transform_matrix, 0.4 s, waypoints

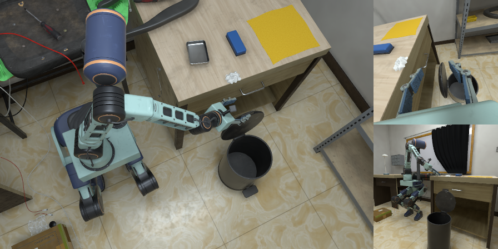R 134 610 778, -15 80 -58, 98 20 1, 80. Camera 508 117 2010, -31 20 -93, 43 90 5
matrix: -0.119 0.981 -0.155 0.134 0.569 0.195 0.799 0.610 0.813 0.007 -0.582 0.778; gripper: 0.080

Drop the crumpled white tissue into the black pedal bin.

matrix: -0.196 0.943 -0.269 0.050 0.541 0.333 0.772 0.599 0.818 0.006 -0.576 0.825; gripper: 0.100
